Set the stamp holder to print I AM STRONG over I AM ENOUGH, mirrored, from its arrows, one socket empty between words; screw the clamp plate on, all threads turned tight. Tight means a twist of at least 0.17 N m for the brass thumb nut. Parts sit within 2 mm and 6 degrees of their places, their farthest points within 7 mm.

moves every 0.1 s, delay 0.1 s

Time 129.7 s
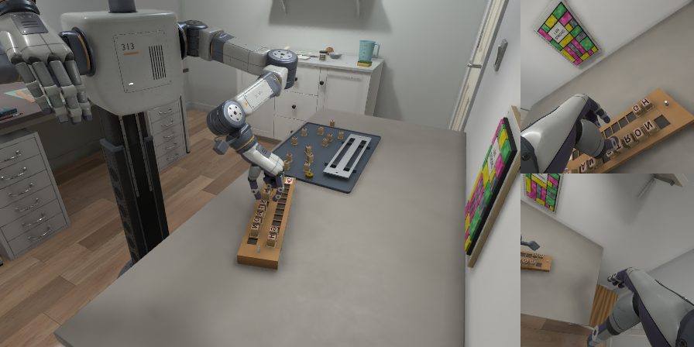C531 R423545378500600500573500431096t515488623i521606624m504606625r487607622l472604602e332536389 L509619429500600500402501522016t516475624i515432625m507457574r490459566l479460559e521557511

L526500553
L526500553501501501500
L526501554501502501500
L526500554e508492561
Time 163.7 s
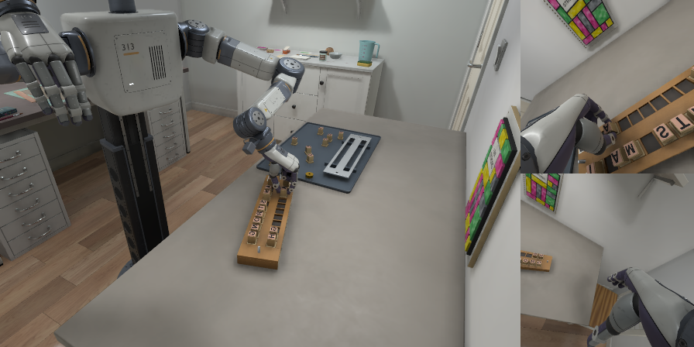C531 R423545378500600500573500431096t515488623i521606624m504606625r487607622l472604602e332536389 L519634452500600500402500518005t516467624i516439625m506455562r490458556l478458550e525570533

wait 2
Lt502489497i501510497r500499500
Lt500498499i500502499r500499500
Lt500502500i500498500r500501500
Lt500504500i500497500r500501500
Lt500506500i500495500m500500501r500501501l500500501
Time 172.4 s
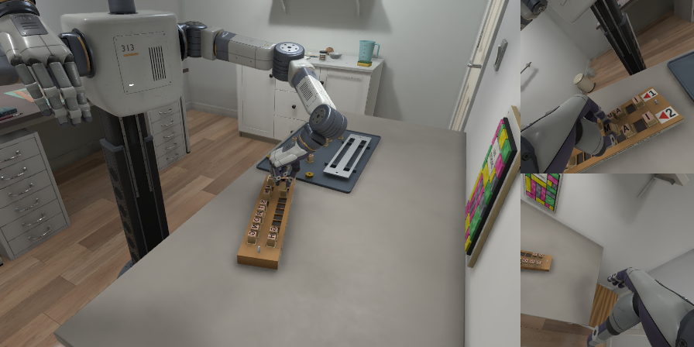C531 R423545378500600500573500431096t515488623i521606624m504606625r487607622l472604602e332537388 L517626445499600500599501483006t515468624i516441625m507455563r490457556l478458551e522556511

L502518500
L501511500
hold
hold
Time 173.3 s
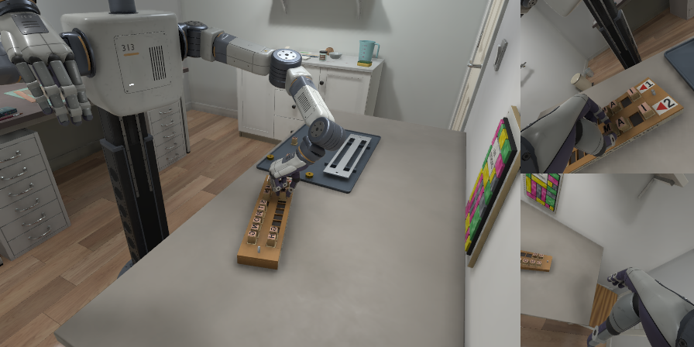C531 R423545378500600500573500431096t515488623i521606624m504606625r487607622l472604602e332537388 L518631445500600500598500482006t515468624i516441625m507455563r490457556l478458551e521559510

L499506500
L499506500
L500505500
hold
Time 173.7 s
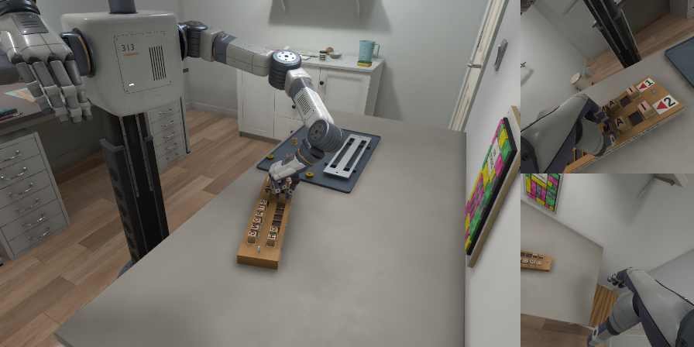C531 R423545378500600500573500431096t515488623i521606624m504606625r487607622l472604602e332537388 L517633445500600500598500482006t515468624i516441625m507455563r490457556l478458551e520560510

hold
Lt503486496i502512496
Lt501494498i501506498
Lt500501500i500499500
Lt500503500i500498500
Lt500504500i500496500
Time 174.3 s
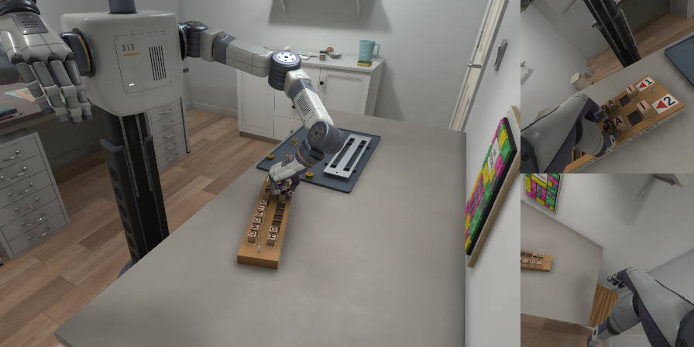C531 R423545378500600500573500431096t515488623i521606624m504606625r487607622l472604602e332537388 L517634445500600500598500482009t515470624i516439625m507455563r490457556l478458551e520560510

hold
Li500496500m500500502r500501501l500501501
Li499497500m500501506r500501502l500500503
Lt500501501i499497501r500502506l500501504
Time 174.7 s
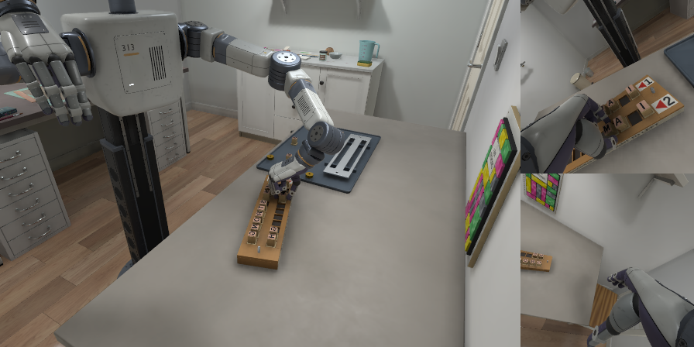C531 R423545378500600500573500431096t515488623i521606624m504606625r487607622l472604602e332537388 L518634445500600500598500482013t515473624i516434625m507455565r490457557l478459552e520560510

L500493500t500502501m500501504r500501504l501503504
L500483500500499500500i500499500r500503504l501502504
L502473506500496500500m500500502r500502504l501501503e510483513
L505469514500491500500
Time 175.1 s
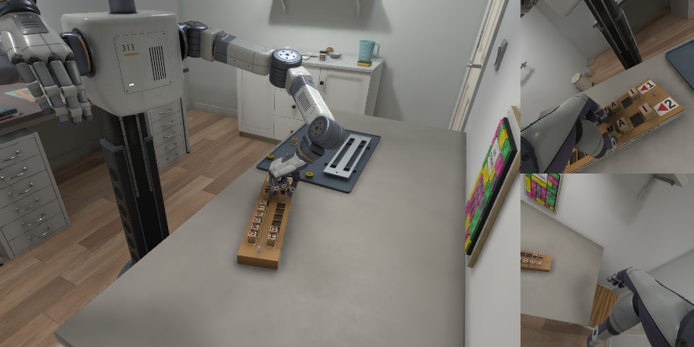C531 R423545378500600500573500431096t515488623i521606624m504606625r487607622l472604602e332537388 L518627446500600500599500485016t515475625i515432625m507456569r490461563l479461558e522557513

L510474528500483500500m499500502l500500502
L515484542500474501500m499500502r500499501
L519492553500468501500m500500502r500499501e515490580
L520498558500465501500m500500502r500499501e507491584
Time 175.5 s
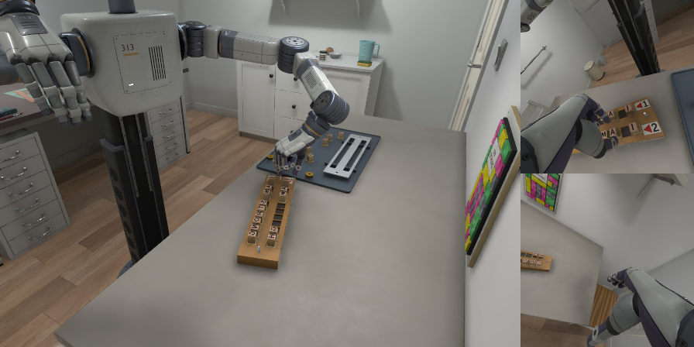C531 R423545378500600500573500431096t515488623i521606624m504606625r487607622l472604602e332536389 L524620462500600500598500519016t515475625i515432625m506457571r490460565l479461559e530551538

L520499560500463500500m500500502e498491587
L519500559500463500500m500500502e489494583
L520500559500462500500e481493580
L521500560500463500500e474492575
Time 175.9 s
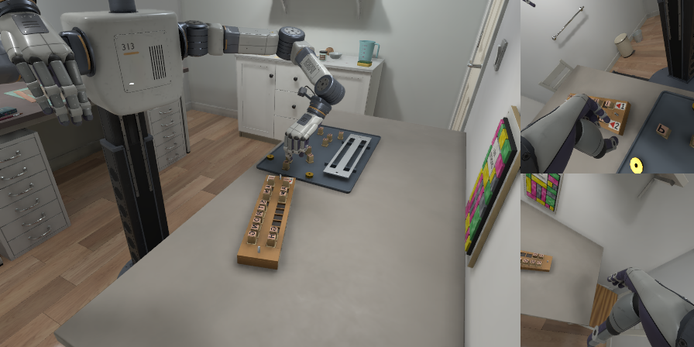C531 R423545378500600500573500431096t515488623i521606624m504606625r487607622l472604602e332536389 L532619487500600500573500568016t515475625i515432625m506457574r490460566l479461559e526548574

L521500560500464501500e469493568
L521500560500463500500e464493562
L521501559500463500500
L520501558500464500500
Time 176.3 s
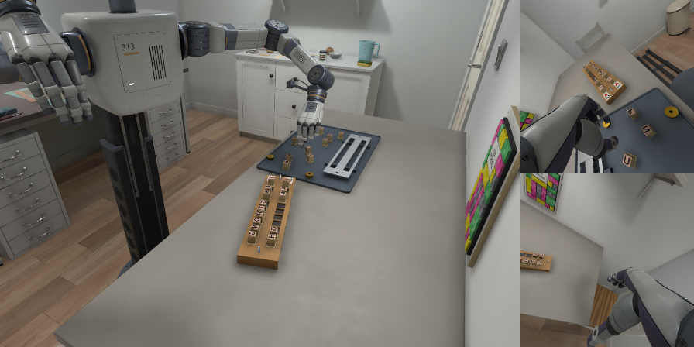C531 R423545378500600500573500431096t515488623i521606624m504606625r487607622l472604602e332536389 L541619513500600500527500596016t515475625i515432625m506457574r490460566l479461559e511545601

L518506553500467500500
L515512545500472500500
L511519530500481500500
L507523516501490500500
